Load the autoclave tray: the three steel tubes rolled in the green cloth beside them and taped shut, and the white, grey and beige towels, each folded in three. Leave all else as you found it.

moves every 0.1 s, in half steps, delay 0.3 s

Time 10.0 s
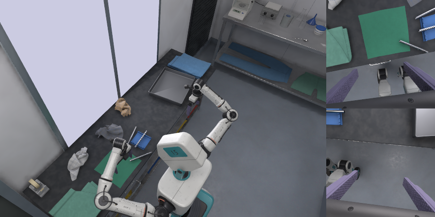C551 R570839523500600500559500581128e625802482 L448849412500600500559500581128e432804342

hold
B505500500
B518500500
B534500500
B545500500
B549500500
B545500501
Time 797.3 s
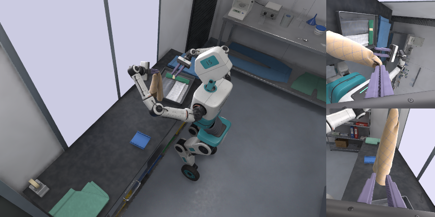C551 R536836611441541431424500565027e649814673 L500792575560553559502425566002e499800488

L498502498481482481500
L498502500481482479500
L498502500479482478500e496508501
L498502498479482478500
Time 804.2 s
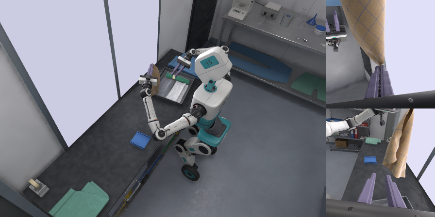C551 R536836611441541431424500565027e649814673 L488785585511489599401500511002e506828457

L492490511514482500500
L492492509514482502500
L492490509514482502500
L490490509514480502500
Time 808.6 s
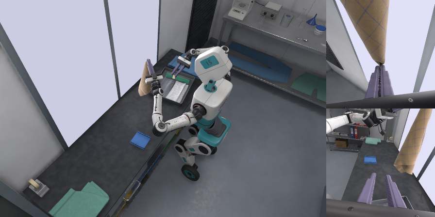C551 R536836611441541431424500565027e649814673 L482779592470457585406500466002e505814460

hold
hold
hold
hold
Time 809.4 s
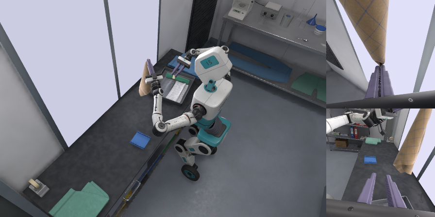C551 R536836611441541431424500565027e649814673 L482779592470457585406500466002e505814460

hold
hold
hold
hold
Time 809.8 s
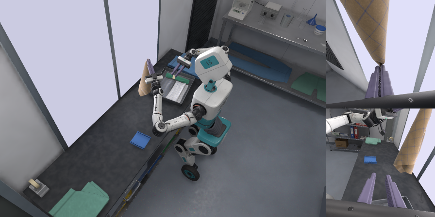C551 R536836611441541431424500565027e649814673 L482779592470457585406500466002e505814460

R500498500498498502500 L504492499500506500500
R500496502493498505500 L509484497500512500500
R501496504491498507500 L511478496500518500500
R501494504491496507500 L517476497500520500500
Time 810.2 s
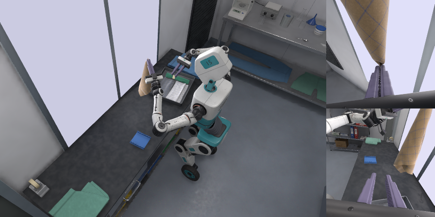C551 R536836611441541430424500565027e649814673 L482779592470457585406500467002e505814460

R501492504491496507500 L517476497500522500500
R501494504490496509500 L517476497500522502500
R502496502493496507500 L519480505498520502500e481554519
R500498500495498503500 L519486507498514502500e477564530
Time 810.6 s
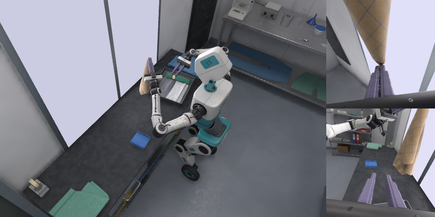C551 R536835612441533426422501563027e650817674 L485774592482458589402500480002e506817459

R500498500495498503500e500504500 L505488497502508500500e482574531
R500498502495498503500 L497488491502506498500e487568530
R500496502495500503500 L499486494502508498500e488558534
R502498502495500503500 L507488495502508500500e490552537
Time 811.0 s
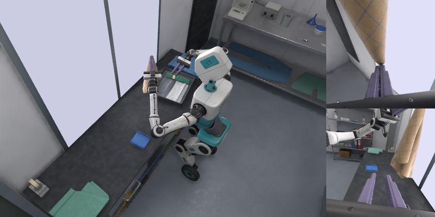C551 R536834612441527424421501561027e650820674 L489771592494459591400499493002e502827462

R502496502493498505500 L507482495502512500500e489550543
R501494504491496507500 L512474492502520498500e489542553
R501492506488496508500 L520468491500528500500
R501492506488496510500 L522464492500530500500
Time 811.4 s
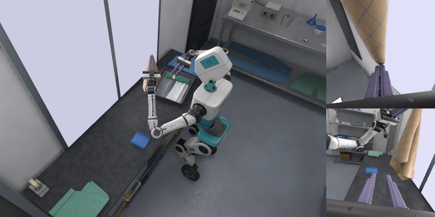C551 R536833613441523422420501560027e651821674 L488769591498458591400500498002e500840469

R501492504486494512500 L522464492500530500500
R501490504486494510500 L522464492502530500500
R501490504486496510500 L522466492502528500500
R502492502488496510500 L522468492500528500500
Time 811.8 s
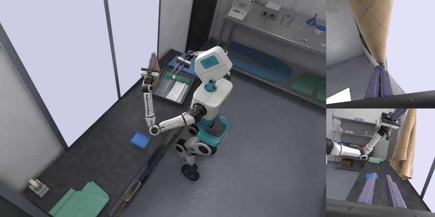C551 R537831614443512419418501558027e650825675 L492762589517458589402501518002e497847481

R502492502488496510500 L522468490500526500500e492482549
R502492502488496508500 L520470489500526500500e494482546
R500492502488496508500 L520472491500524500500e495478540
R498490500488498508500 L520472489500524500500e496474536
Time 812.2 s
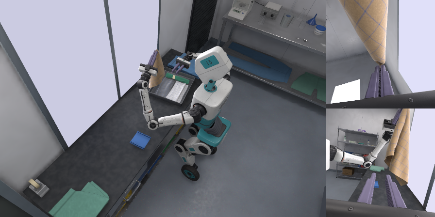C551 R537829615445500416416500555027e649829675 L497754587536458584408500539002e494845492

R498490498488498508500 L522472490500524500500e498474538
R498492498489496506500 L522470490500524500500
R498492498489496506500 L524470490500524500500
R497490495486496508500 L526472488500524500500
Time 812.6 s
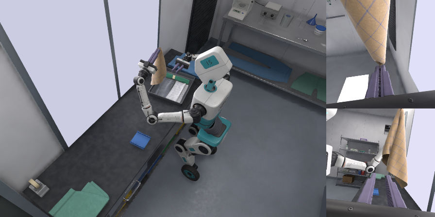C551 R537827615448489416415499553027e648833675 L501748585550458576417500556002e493840501

R497488495486496508500 L526472488500524500500
R497490495486496508500 L526470488500526500500
R497490495486498508500 L527470486500526500500
R496490497486498508500 L527470486500524500500
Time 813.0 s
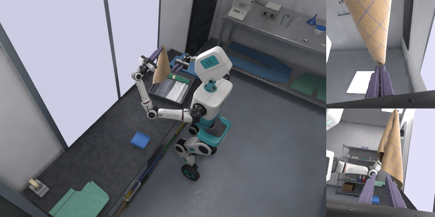C551 R536825614451478415413500550027e645836675 L507742582564458565428500570002e493834509

R495488495489496506500 L527470486500524500500
R495490493489496506500 L526472488500524500500e513468543
R495490493489498506500 L526472488500524500500e517472543
R495492495489498506500 L526474488500522500500
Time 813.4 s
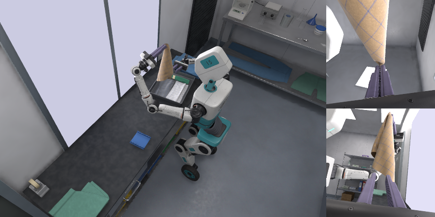C551 R536823613455467417412500548027e642840674 L513735580575459552443500582002e494826517

R495490495489496506500 L524474488500522500500
R497490493489496506500 L520476489500520500500e519470534
R497490495489498504500 L520478491500518500500e520474536
R497494495491498505500 L520480491500518500500
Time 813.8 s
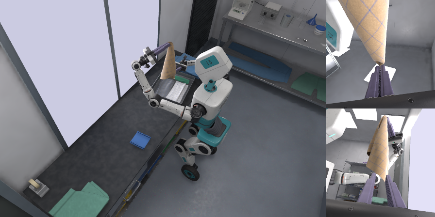C551 R534821612458459419411500546027e638844674 L518729577583459538458500591002e497819525

R496494497493498505503 L518482491500516500500
R496494497493498503500 L514484492500514500500
R497494495493498503500 L511486494500510500500
L511488494500508500500e513488516
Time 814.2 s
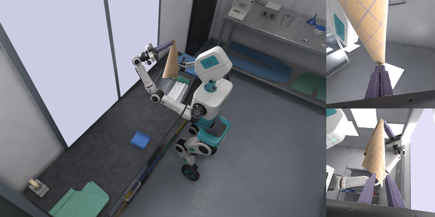C551 R534819611462451421410500544027e634847673 L523725575588459526472500596002e501813532

R500498498498500502500 L505492495500506498500
R500498500
L500500500500502500500
hold
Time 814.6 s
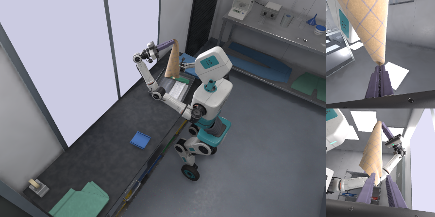C551 R533818610464448423410500543030e632849672 L525722574589459519479500598002e503809535

hold
hold
hold
hold
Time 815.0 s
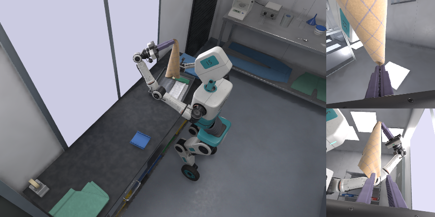C551 R533818610464447423410500543030e632849672 L525722574589459518480500598002e504809536

hold
hold
hold
hold
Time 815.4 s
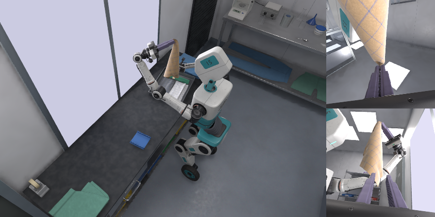C551 R533818610464447423410500543030e632849672 L525722574589459518480500598002e504809536

hold
hold
hold
hold
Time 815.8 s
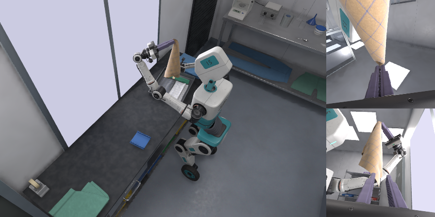C551 R533818610464447423410500543030e632849672 L525722574589459518480500598002e504809536

hold
hold
hold
hold
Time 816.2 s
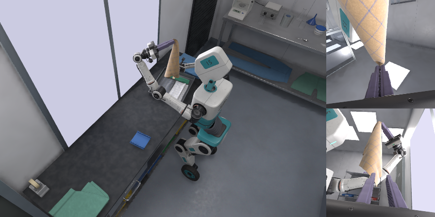C551 R533818610464447423410500543030e632849672 L525722574589459518480500598002e504809536

hold
hold
hold
hold
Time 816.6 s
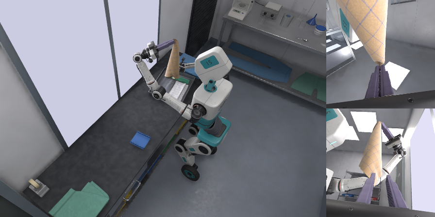C551 R533818610464447423410500543030e632849672 L525722574589459518480500598002e504809536

hold
hold
hold
hold
